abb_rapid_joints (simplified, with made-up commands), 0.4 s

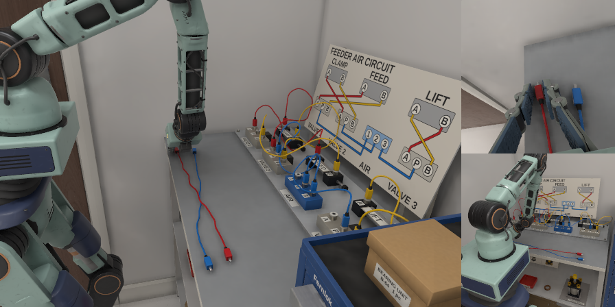R joints 9 60 19 122 84 36 3, 368 280 23, -7 79 -61, 100 9 0, 20. Torso joints 402. Base. Camera 272 -794 504, 23 87 -43, 97 -25 2
MoveAbsJ [8.8,59.5,19.0,121.6,83.8,35.9,2.9], v10, fine, tool0;
g_MoveTo 19.9;
Set_torso [401.5];
Set_base [0.0,0.0,0.0];

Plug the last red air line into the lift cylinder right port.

MoveAbsJ [8.8,59.6,19.0,121.5,83.9,35.8,2.7], v10, fine, tool0;
g_MoveTo 0.0;
Set_base [-0.1,-0.2,0.0];
